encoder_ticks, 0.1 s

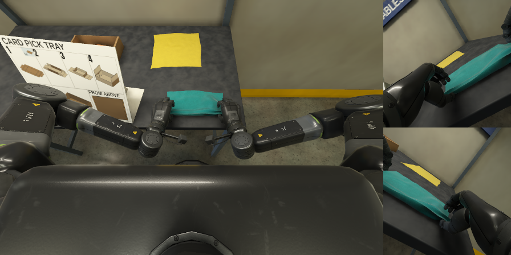R joints 61 45 -120 131 -31 -88 114, 368 -127 32, 53 10 -85, 85 4 53, 29, tips 15 25 124, 21 69 125, 4 69 125, -13 68 121, -28 70 109. L joints 65 36 -123 129 -27 -92 116, 370 91 30, 52 -11 -85, -85 6 -53, 31, tips 16 -24 124, 21 -70 125, 4 -69 125, -13 -68 122, -28 -68 109. Torso joints 326. Base. Head 0 66. Camera 59 0 573, 39 0 -92, 0 -100 0
2745,2557,681,3535,1692,1046,3340,29,15,25,124,21,69,125,4,69,125,-13,68,121,-28,70,109,2784,2463,648,3510,1744,999,3366,31,16,-24,124,21,-70,125,4,-69,125,-13,-68,122,-28,-68,109,326,0,0,2048,2049,2799

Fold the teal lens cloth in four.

2745,2557,681,3534,1692,1046,3340,29,15,25,124,21,69,125,4,69,125,-13,69,121,-28,71,109,2784,2463,648,3510,1744,999,3366,28,15,-25,124,21,-69,125,4,-69,125,-13,-69,122,-28,-70,109,326,0,0,2048,2049,2799
